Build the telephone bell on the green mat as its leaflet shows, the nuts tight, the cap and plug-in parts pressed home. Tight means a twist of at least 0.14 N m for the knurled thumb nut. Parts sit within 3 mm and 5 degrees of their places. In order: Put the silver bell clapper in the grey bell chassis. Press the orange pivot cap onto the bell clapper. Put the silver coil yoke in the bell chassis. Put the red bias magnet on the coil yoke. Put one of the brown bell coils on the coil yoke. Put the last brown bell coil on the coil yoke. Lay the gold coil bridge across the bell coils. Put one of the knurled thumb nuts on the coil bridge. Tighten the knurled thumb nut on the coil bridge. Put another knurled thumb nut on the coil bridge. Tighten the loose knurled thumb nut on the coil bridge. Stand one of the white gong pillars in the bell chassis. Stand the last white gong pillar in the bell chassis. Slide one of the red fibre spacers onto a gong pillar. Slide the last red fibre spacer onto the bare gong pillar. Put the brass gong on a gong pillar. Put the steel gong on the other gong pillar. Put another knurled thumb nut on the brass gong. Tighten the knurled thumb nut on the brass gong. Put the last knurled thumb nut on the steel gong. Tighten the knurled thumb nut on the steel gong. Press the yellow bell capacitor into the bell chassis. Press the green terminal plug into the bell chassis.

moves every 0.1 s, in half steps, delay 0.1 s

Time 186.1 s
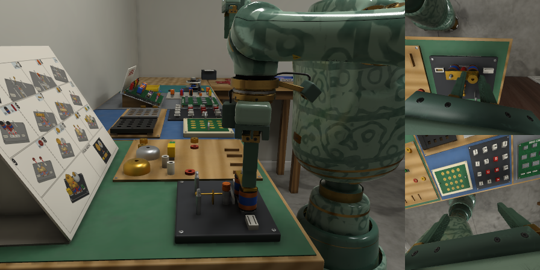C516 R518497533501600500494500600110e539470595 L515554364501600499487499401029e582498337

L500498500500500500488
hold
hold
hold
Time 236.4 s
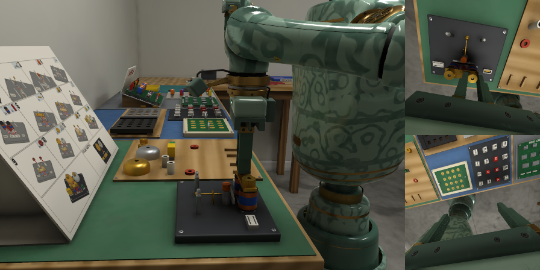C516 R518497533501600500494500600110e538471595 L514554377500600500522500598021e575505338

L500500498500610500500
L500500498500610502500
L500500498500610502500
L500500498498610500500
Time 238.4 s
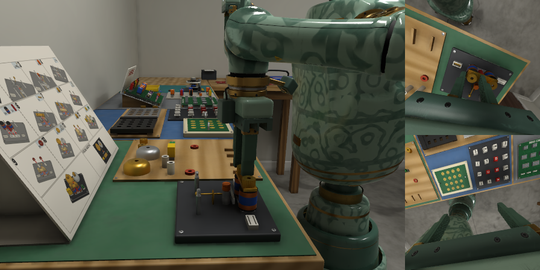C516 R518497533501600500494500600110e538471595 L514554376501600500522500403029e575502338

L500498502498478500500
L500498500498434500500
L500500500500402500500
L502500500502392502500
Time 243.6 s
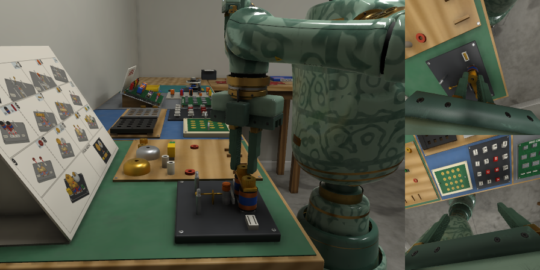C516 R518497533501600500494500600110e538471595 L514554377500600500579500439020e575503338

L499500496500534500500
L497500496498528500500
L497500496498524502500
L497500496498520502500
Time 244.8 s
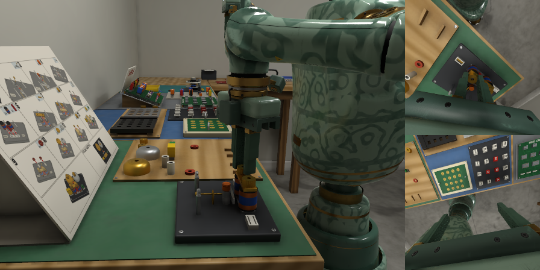C516 R518497533501600500494500600110e538471595 L514554377501600500551499414020e575503338

L500500500500500500500
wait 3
L500500500500500500510
L500500500500500500509
L500498500
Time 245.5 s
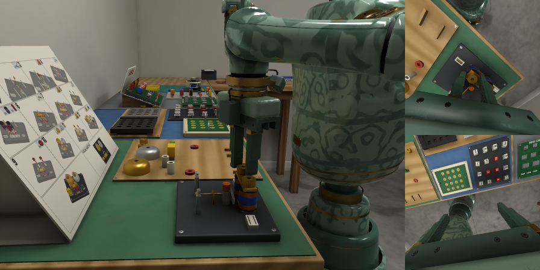C516 R518497533501600500494500600110e538471595 L514554377501600500551499414029e575503338

L498486500
L494474501500498502500
L480474515500484502500
L462484532500466500500
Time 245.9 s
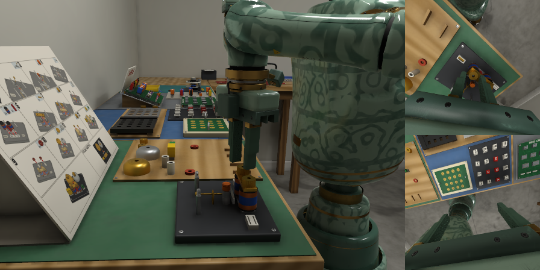C516 R518496533501600500494500600110e538471595 L513551377500600500553500415029e574502338

L443492551500450500500
L428498563500436500500
L421498568500430500500
L421500570500430500500
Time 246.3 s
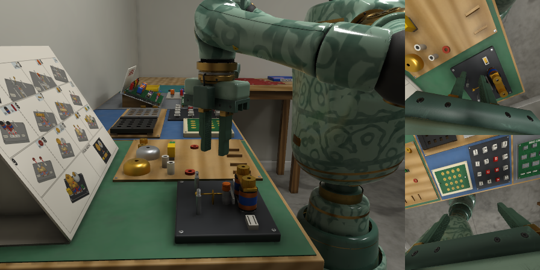C516 R518497533501600500494500600110e538471595 L500550388500600500582500443029e558507343

L423510568500432500500
L426526565500434500500e425510557
L442532549500448502500e448506544
L464530529500468502500
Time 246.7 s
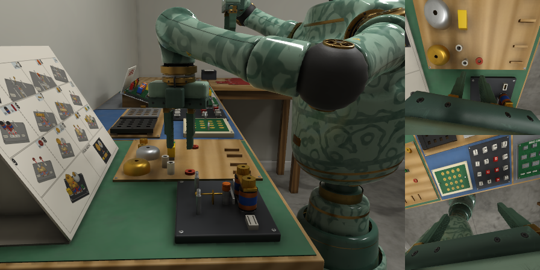C516 R518497533501600500494500600110e538471595 L483553403501600500599499490029e539511356

L482522515500484502500
L493510505500494502500
L498504502500498502500
hold
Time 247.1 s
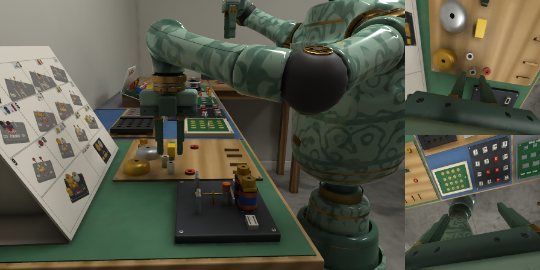C516 R518496533501600500494500600110e538471595 L480557406501600500600499501029e534513360

hold
hold
L502508500
L502518500
L500526500
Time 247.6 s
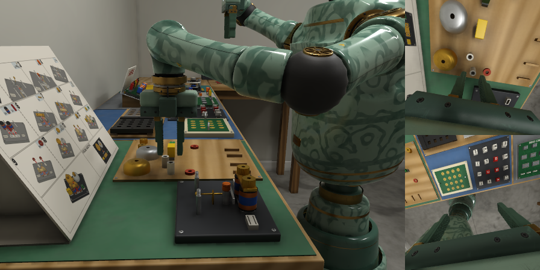C516 R518497533501600500494500600110e538471595 L480559406500600500600500501029e535515360

L500528502500498500500
L502522502
L502512500
L502506500
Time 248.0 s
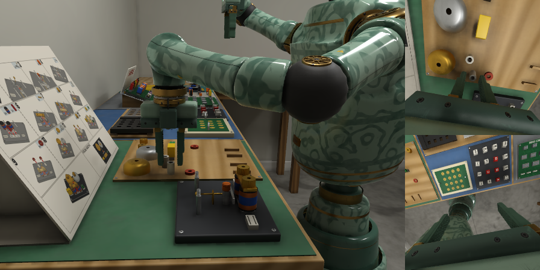C516 R518497533501600500494500600110e538471595 L480563406500600500600500502029e535517361

L500502500
hold
L500498500500500500481
hold
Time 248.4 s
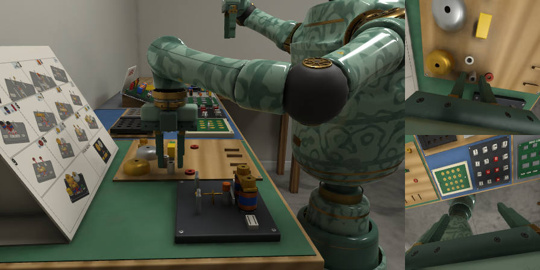C516 R518497533501600500494500600110e538471595 L480564406500600500600500502029e535517361

hold
hold
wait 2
L502486498
L503468493500498500500
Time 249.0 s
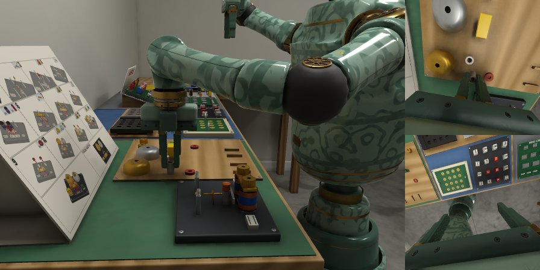C516 R518497533501600500494500600110e538471595 L480564406500600500600500502015e535517361

L509450480500492500500
L515438464500484500500
L520442445500474500500
L523454434500468500500
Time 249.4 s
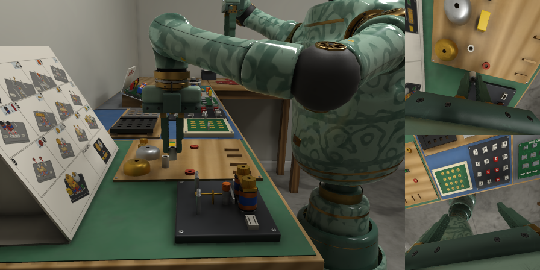C516 R518497533501600500494500600110e538471595 L482553400500600500599500511015e537512358

L524474428500466500500
L526492428500466498500e546500469
L526500428500466498500
L526500428500468500500
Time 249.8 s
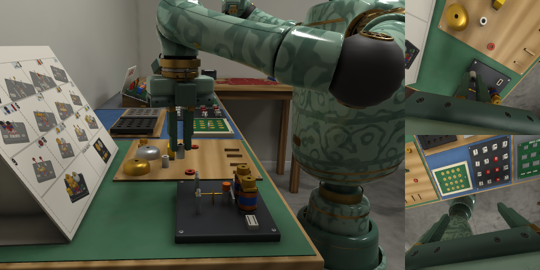C516 R518496533501600500494500600110e538471595 L487548385500600500593500536015e547509350

L526500428498468500500
L526498428498466500500
L525500432500468500500
L522500438500472500500
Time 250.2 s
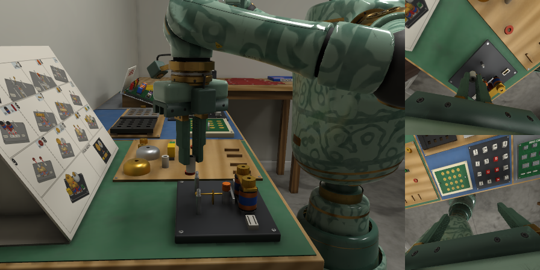C516 R518497533501600500494500600110e538471595 L493548367500600500580500560015e560507343

L516504455500480498500
L510506472500486500500
L505506489
L503502495
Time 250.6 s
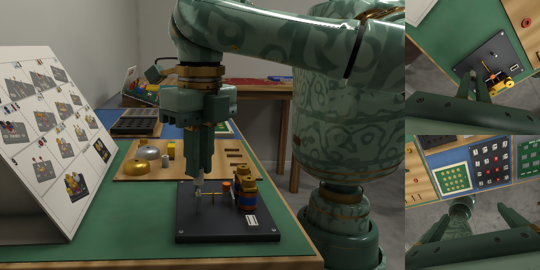C516 R518497533501600500494500600110e538471595 L495550360500600500573500569015e564507341

hold
hold
hold
L500502500
L500506500500498500500
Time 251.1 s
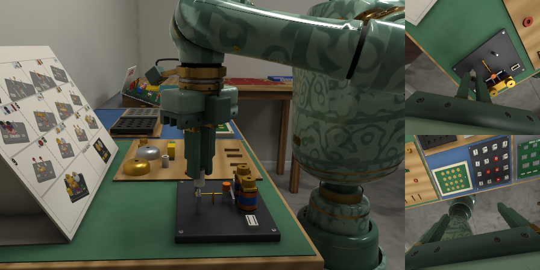C516 R518497533501600500494500600110e538471595 L495550360500600500573500569015e564507341

L500512500
L500516500
L502518500
L502516500
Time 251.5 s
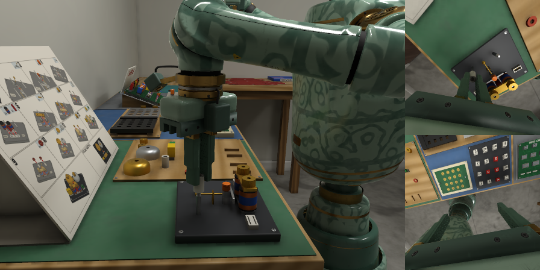C516 R518497533501600500494500600110e538471595 L495553360500600500572500569015e564508341

L500522500
L500530502
L500532500
L502528500
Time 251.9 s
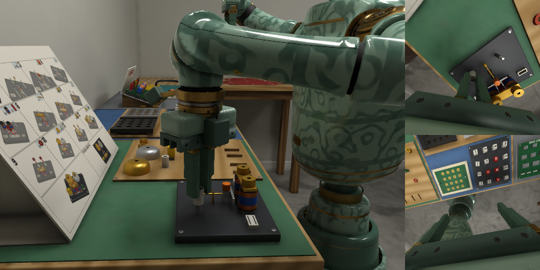C516 R518497533501600500494500600110e538471595 L495559360500600500572500569015e565510341

L502520500
L500512500
hold
hold
